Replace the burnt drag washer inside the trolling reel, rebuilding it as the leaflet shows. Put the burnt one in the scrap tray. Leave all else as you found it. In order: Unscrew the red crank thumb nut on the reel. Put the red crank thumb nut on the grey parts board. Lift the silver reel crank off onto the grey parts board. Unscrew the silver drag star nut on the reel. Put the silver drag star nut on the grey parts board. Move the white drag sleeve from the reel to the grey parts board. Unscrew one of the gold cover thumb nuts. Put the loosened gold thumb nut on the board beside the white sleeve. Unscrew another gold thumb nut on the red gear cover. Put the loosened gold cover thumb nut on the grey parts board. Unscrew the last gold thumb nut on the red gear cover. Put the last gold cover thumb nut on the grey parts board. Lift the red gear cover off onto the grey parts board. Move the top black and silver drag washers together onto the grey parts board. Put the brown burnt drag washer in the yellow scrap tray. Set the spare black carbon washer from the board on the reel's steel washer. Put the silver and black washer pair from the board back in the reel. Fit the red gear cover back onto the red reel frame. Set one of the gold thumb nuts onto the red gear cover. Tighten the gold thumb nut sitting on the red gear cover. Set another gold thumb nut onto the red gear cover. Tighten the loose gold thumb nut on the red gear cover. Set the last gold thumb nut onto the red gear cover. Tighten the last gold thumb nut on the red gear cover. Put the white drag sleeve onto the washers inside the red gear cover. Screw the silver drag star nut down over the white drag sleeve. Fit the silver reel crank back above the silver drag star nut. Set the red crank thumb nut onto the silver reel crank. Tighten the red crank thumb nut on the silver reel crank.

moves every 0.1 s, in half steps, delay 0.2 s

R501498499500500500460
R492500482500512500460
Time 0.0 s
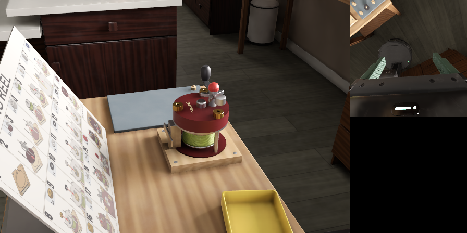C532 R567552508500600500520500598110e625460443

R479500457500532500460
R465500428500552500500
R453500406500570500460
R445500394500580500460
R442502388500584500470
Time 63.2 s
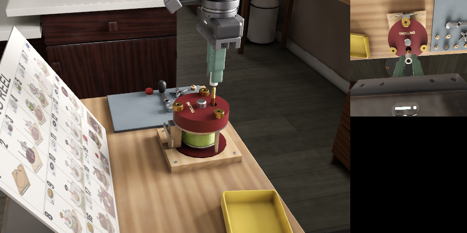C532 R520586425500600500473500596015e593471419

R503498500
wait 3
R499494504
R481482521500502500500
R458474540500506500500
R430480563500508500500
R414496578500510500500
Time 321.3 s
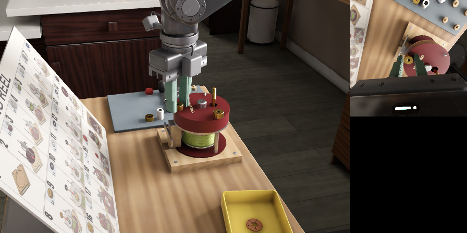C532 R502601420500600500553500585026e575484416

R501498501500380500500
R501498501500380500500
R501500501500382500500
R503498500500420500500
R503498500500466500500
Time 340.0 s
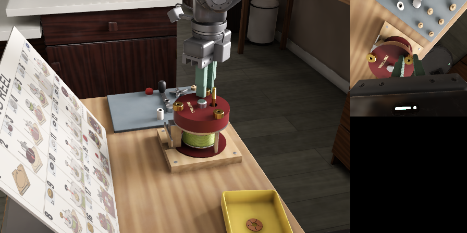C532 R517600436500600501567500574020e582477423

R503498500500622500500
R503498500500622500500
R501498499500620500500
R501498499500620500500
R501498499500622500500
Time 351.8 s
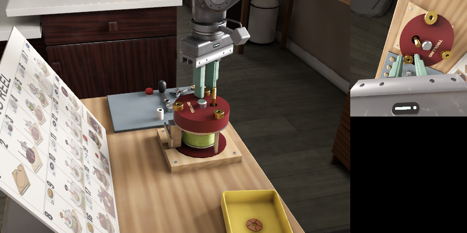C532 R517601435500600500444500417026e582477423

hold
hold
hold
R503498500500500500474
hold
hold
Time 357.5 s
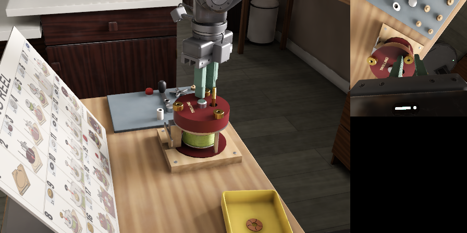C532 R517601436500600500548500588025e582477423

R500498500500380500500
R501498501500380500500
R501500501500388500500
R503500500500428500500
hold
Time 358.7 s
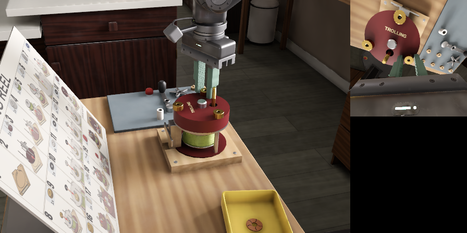C532 R517601435500600500435500576025e582477423

R503500500500508500500
R503500500501548501500
R503500500501590501500
R503500500500610500500
R503500500500614500500
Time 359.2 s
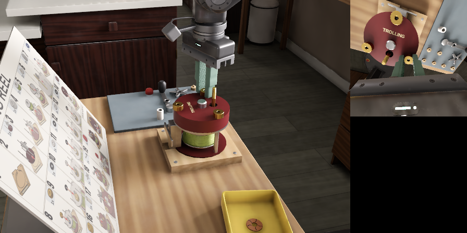C532 R517601436500600500455500589018e582477423

R503500500500614500500
R503500500500614500500
R503500500500616500500
R503500500500616500500
R503500500500614500500
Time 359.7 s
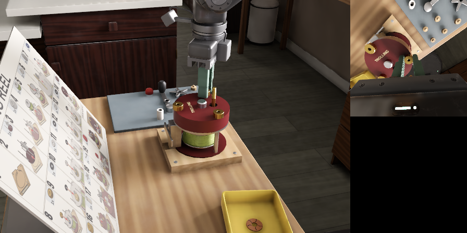C532 R517601436500600500555500584018e582477423

R503500500500614500500
R503500500500608500500
R503500500500598500500
R503500500500586500500
R503500500500572500500
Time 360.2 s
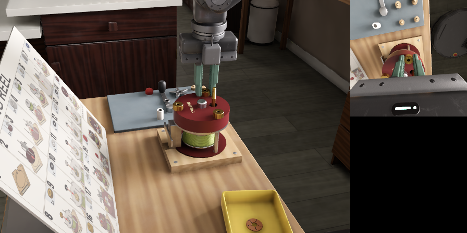C532 R517601436500600500600500507018e582477423

R501498501500544500500
R503498500500518500500
hold
hold
R503498500500502500510
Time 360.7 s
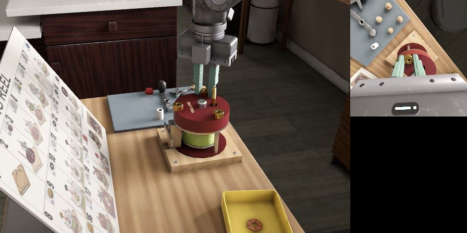C532 R517601435500600500591500458020e582477423

R503498500500502500506
hold
hold
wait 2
R501496501
R501482501
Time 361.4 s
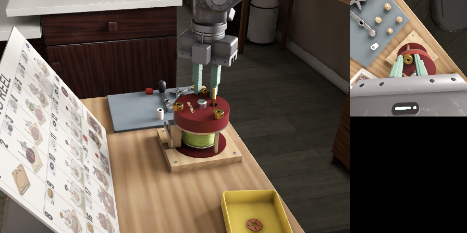C532 R517601435500600500590500457025e582477423

R497468503500492500500
R478462515500456500500
R455466529500420500500
R441478539500402500500
R436492539500396500500
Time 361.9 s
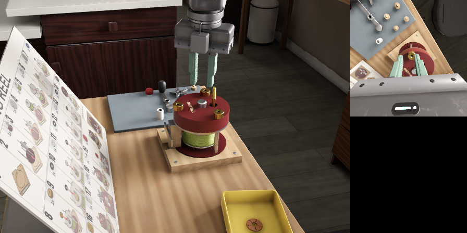C532 R512594439500600500599500486025e583477425

R437510540500396500500
R440526537500396500500
R453544531499396501500
R464560522500396503500
R478572515501396501500
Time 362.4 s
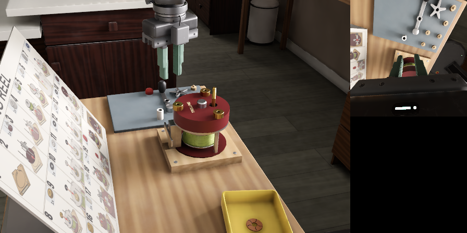C532 R496598448501600500569500573025e570487430

R489574509500400500500
R496566504500416500500
R499550501500438503500
R501528499501466501500
R503508500500490500500
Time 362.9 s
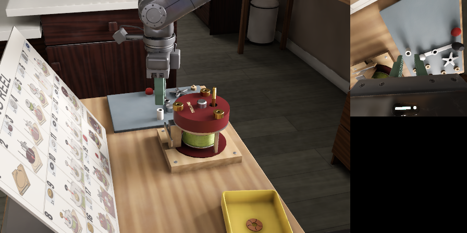C532 R492616450500600500495500600025e561498431

hold
R501498501
hold
R500506500
R501514499
R501524499
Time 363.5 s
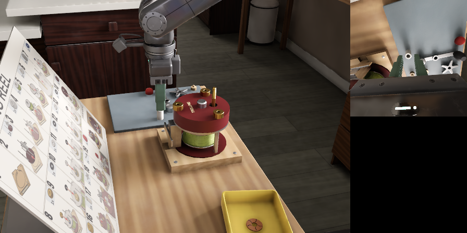C532 R492617450500600500490500600025e560499431

R503526500
R501518501
R501508501
hold
hold
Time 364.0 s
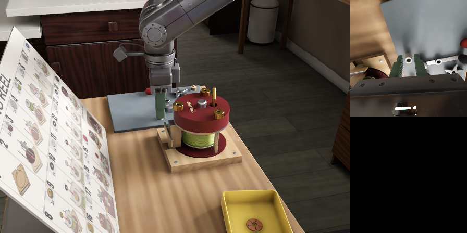C532 R492623450500600500490500600025e558502431

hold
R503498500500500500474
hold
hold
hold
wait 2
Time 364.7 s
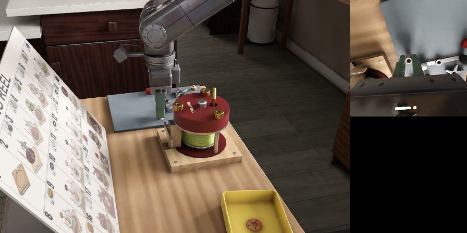C532 R492623450500600500490500600015e558502431

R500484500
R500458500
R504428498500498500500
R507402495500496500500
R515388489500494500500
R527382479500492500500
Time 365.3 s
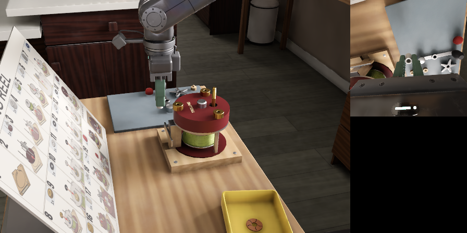C532 R492609450500600500489500599015e563494431

R546394461500492500500
R568420440500492500500
R584452425500492500500
R590480417499492499500
R584498425499492499500
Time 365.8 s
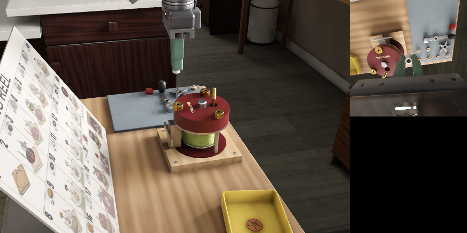C532 R506586438499600500482500598015e583477424

R566504441
R542504465500498500500
R518502486
hold
R501498501
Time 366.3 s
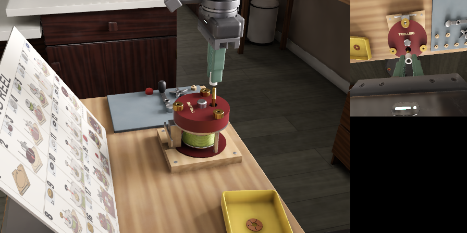C532 R521586425499600500478500597015e594470419

hold
R504502501
R503508503
R501510501
R501510501
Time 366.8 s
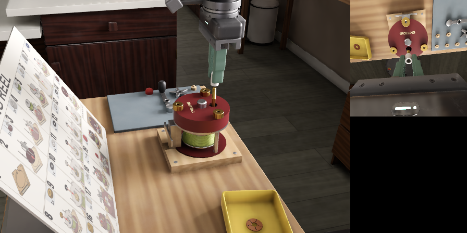C532 R521587425500600500478500597015e593471419

R503516500
R503526500
R503534500
R501540501
R501534501
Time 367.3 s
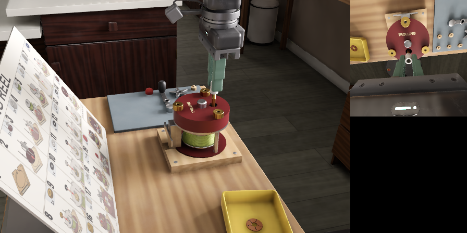C532 R521593425500600500478500597015e590473419

R503522500
R503510500
R503508500
R501506501
hold
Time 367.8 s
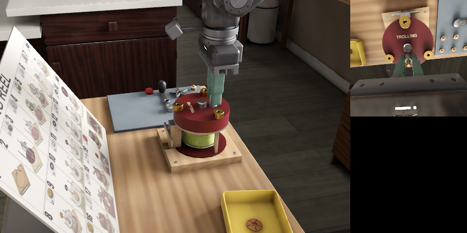C532 R521599425499600500478500597015e586475418

hold
hold
R503500500500500500515
hold
hold
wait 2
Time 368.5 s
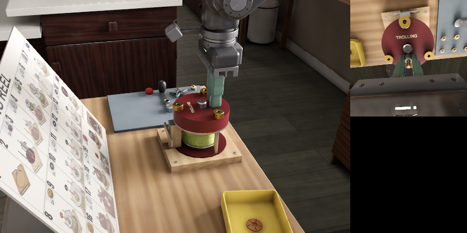C532 R521600425500600500478500597023e586475418

hold
R501490501
R501476501
R503458500
R503444500
R496444526500498500500
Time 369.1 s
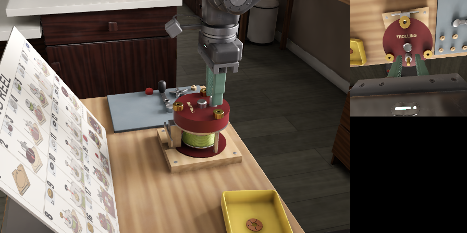C532 R521595425500600500478500598030e589473419

R482456568
R471472601500496500500
R469484615500496500500
R468494619500496500500
R468502619500496500500
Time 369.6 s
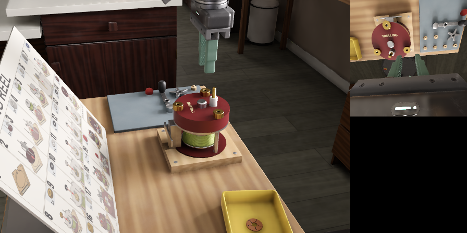C532 R515585443500600500475500597030e589473427

R468516616
R469534609501496501500
R473558596
R479582580503496500500
R485600559
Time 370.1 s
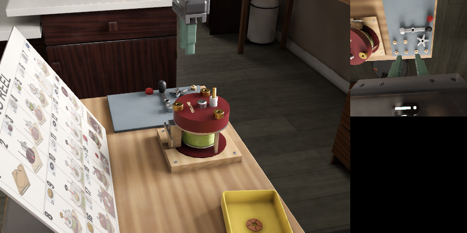C532 R506593473500600499472501596030e577483442

R491612537500496500500
R497602519
R500580508
R501546501
R501518499501498501500
